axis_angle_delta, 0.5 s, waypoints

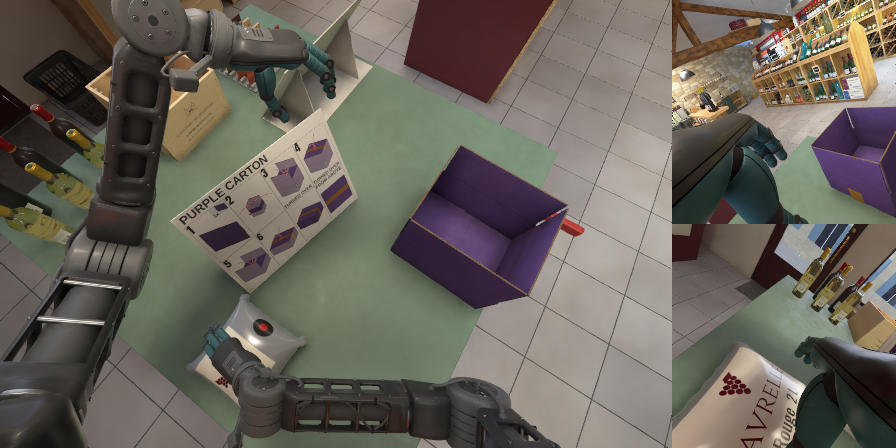R 145 221 84, 3 5 -100, 46 89 6, 96, tips 15 -36 106, 21 130 107, 3 130 108, -13 131 105. L 565 106 451, 1 -33 -94, -49 82 -29, 68, tips 15 -5 124, 21 -89 125, 4 -88 125, -13 -89 122. Base. Head 8 69. Camera 215 8 831, 36 5 -93, 14 -99 0

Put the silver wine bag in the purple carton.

right position: 0.1 0.0 -5.8; rotation: 0.98 0.17 -0.04 0.5; thumb: 0.0 0.0 0.1; index: 0.0 0.0 0.0; middle: 0.0 0.0 0.0; ring: 0.0 0.0 0.0
left position: 0.0 0.0 0.0; gripper: 6.8; thumb: 0.0 0.0 0.0; index: 0.0 0.0 0.0; middle: 0.0 0.0 0.0; ring: 0.0 0.0 0.0
base: 0.0 0.0 0.0
head: -0.1 0.0
